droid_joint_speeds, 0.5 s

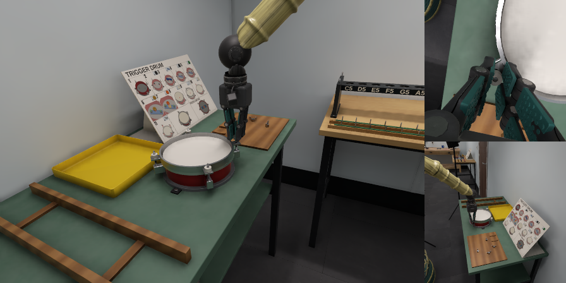R joints 143 12 15 102 -26 -46 -63, 749 -181 96, 0 0 -100, 100 -5 0, 13. Torso joints 527. Base. Camera 490 482 417, 41 -80 -44, -90 -43 -6

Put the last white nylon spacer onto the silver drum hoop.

[-0.02, 0.00, 0.00, 0.00, -0.01, 0.02, 0.00, 0.78, 0.000, 0.000, 0.000, 0.000]
